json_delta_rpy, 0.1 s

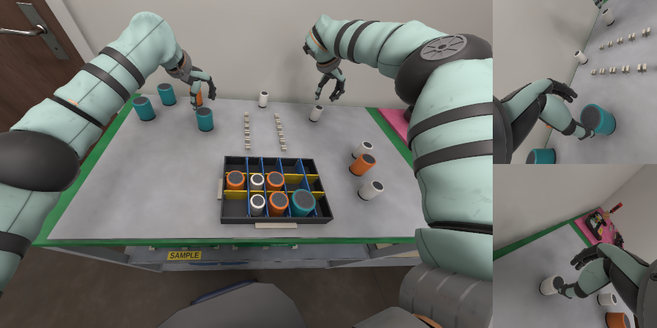R 657 -477 111, 0 0 -100, -17 -98 0, 42, tips 13 12 105, 18 67 105, 3 67 105. L 693 -54 113, 0 0 -100, -64 77 0, 62, tips 12 -2 105, 18 -76 105, 3 -77 105. Base. Head -17 38. Camera 220 -27 412, 56 -23 -80, -28 -96 8

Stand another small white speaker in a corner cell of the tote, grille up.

{"right": {"position": {"x": 0.3, "y": 3.4, "z": -11.1}}, "left": {"position": {"x": -0.4, "y": -0.3, "z": 0.3}}}
